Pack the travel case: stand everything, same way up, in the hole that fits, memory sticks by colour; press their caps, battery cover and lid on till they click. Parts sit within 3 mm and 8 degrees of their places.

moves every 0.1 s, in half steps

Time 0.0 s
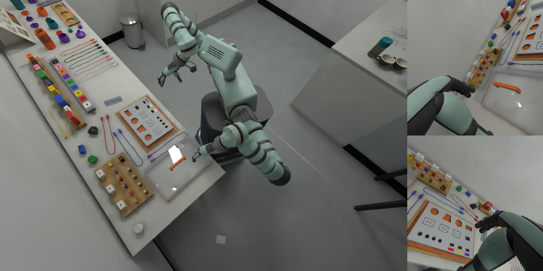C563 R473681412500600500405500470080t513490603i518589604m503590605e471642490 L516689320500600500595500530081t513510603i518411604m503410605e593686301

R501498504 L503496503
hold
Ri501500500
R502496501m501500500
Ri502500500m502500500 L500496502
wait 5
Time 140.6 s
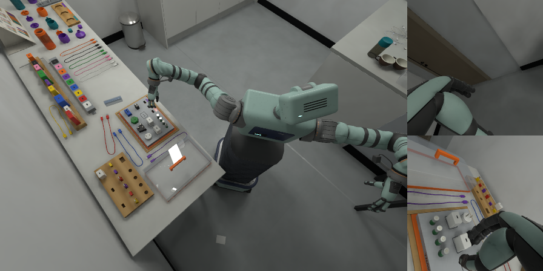C563 R449716407501600503464503407027t513519604i520559605m505559605e511712445 L673679278500600500522500598081t513510603i518411604m503410605e730676336

B503489457
B504487446
B505485437
B506484431
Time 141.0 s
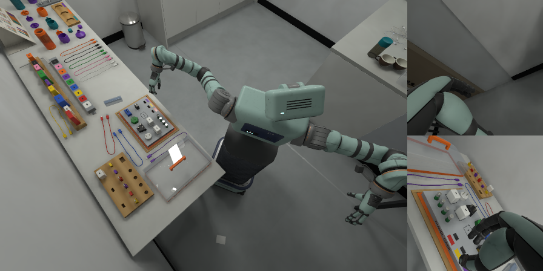C563 R448717433501600502449503414027t513519604i520559605m505559605e516712458 L647678267500600500538500592081t513510603i518411604m503410605e715676316

B506483427
B506482426
B505483427
B505484430
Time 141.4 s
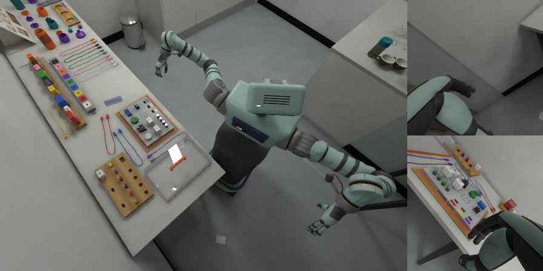C563 R455717466502600502431503428027t513519604i520559605m505559605e527712475 L611678259500600500558500581081t513510603i518411604m503410605e689676292

B505485436
B505486444
B504489454
B503492466
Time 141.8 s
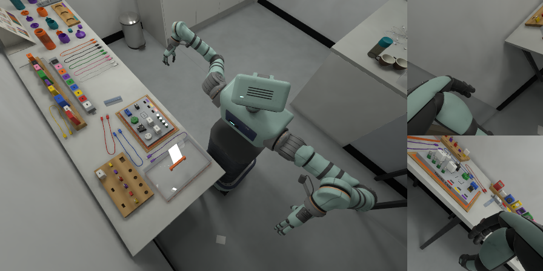C563 R464717488502600502420503440027t513519604i520559605m505559605e537712486 L585678259500600500570500571081t513510603i518411604m503410605e665676278

B502495479
B501498491
hold
hold
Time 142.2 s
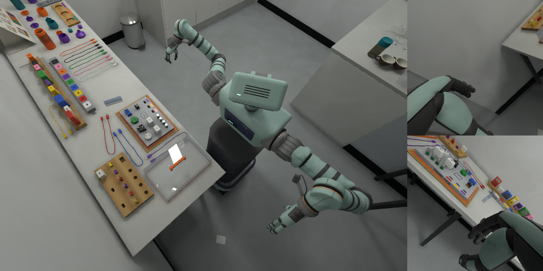C563 R466717491502600502419503442027t513519604i520559605m505559605e540712488 L581678259500600500572500569081t513510603i518411604m503410605e659676275

hold
hold
hold
Re491514496
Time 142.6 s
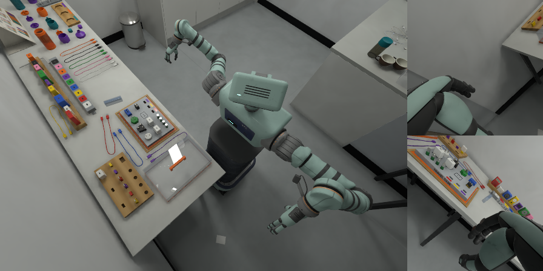C563 R466717491502600502419503442027t513519604i520559605m505559605e540712488 L581678259500600500572500569081t513510603i518411604m503410605e660676275

Re475530491
Re464538488
Re460536487
Re466530487
